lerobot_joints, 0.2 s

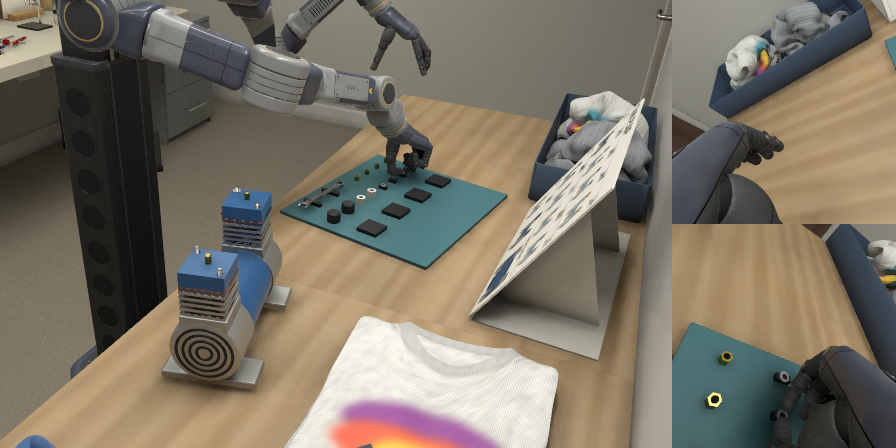R joints -12 76 -102 59 70 -37 20, 479 221 810, 1 0 -100, 49 87 0, 0, tips 17 35 106, 19 56 108, 6 44 68, -10 41 61, -21 40 55. L joints 93 47 -52 116 50 -98 5, 374 448 974, 0 0 -100, -97 -26 0, 96, tips 15 12 123, 21 -106 124, 4 -106 125, -13 -107 122, -28 -104 102. Torso joints 556. Base. Camera 857 -1070 1425, -33 81 -49, 91 40 5
{"right_j1.pos": -12.1, "right_j2.pos": 75.6, "right_j3.pos": -101.9, "right_j4.pos": 58.6, "right_j5.pos": 70.4, "right_j6.pos": -36.6, "right_j7.pos": 20.2, "right_grip.pos": 0, "right_thumb_x.pos": 17.4, "right_thumb_y.pos": 34.8, "right_thumb_z.pos": 105.7, "right_index_x.pos": 18.5, "right_index_y.pos": 56.5, "right_index_z.pos": 107.7, "right_middle_x.pos": 6.4, "right_middle_y.pos": 43.8, "right_middle_z.pos": 68.3, "right_ring_x.pos": -10.3, "right_ring_y.pos": 41.1, "right_ring_z.pos": 60.7, "right_little_x.pos": -21.5, "right_little_y.pos": 39.7, "right_little_z.pos": 55.4, "left_j1.pos": 93.0, "left_j2.pos": 46.7, "left_j3.pos": -51.6, "left_j4.pos": 116.0, "left_j5.pos": 49.6, "left_j6.pos": -98.0, "left_j7.pos": 4.9, "left_grip.pos": 100, "left_thumb_x.pos": 15.1, "left_thumb_y.pos": 12.0, "left_thumb_z.pos": 123.1, "left_index_x.pos": 21.1, "left_index_y.pos": -105.7, "left_index_z.pos": 124.2, "left_middle_x.pos": 4.0, "left_middle_y.pos": -106.2, "left_middle_z.pos": 125.3, "left_ring_x.pos": -12.5, "left_ring_y.pos": -106.9, "left_ring_z.pos": 121.5, "left_little_x.pos": -28.1, "left_little_y.pos": -104.4, "left_little_z.pos": 102.2, "t1.pos": 556.3, "forward.pos": 0.0, "left.pos": 0.0, "turn_left.pos": 0.0}

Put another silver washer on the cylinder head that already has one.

{"right_j1.pos": -11.9, "right_j2.pos": 75.6, "right_j3.pos": -101.9, "right_j4.pos": 58.7, "right_j5.pos": 70.3, "right_j6.pos": -36.6, "right_j7.pos": 20.2, "right_grip.pos": 0, "right_thumb_x.pos": 17.2, "right_thumb_y.pos": 35.9, "right_thumb_z.pos": 104.8, "right_index_x.pos": 18.8, "right_index_y.pos": 53.9, "right_index_z.pos": 106.4, "right_middle_x.pos": 6.3, "right_middle_y.pos": 43.8, "right_middle_z.pos": 68.2, "right_ring_x.pos": -10.5, "right_ring_y.pos": 41.4, "right_ring_z.pos": 60.5, "right_little_x.pos": -21.0, "right_little_y.pos": 39.6, "right_little_z.pos": 56.1, "left_j1.pos": 93.0, "left_j2.pos": 46.7, "left_j3.pos": -51.6, "left_j4.pos": 116.1, "left_j5.pos": 49.6, "left_j6.pos": -98.0, "left_j7.pos": 4.9, "left_grip.pos": 100, "left_thumb_x.pos": 15.1, "left_thumb_y.pos": 12.0, "left_thumb_z.pos": 123.1, "left_index_x.pos": 21.1, "left_index_y.pos": -105.7, "left_index_z.pos": 124.2, "left_middle_x.pos": 4.0, "left_middle_y.pos": -106.2, "left_middle_z.pos": 125.3, "left_ring_x.pos": -12.5, "left_ring_y.pos": -106.9, "left_ring_z.pos": 121.5, "left_little_x.pos": -28.1, "left_little_y.pos": -104.4, "left_little_z.pos": 102.2, "t1.pos": 556.3, "forward.pos": 0.0, "left.pos": 0.2, "turn_left.pos": 0.0}
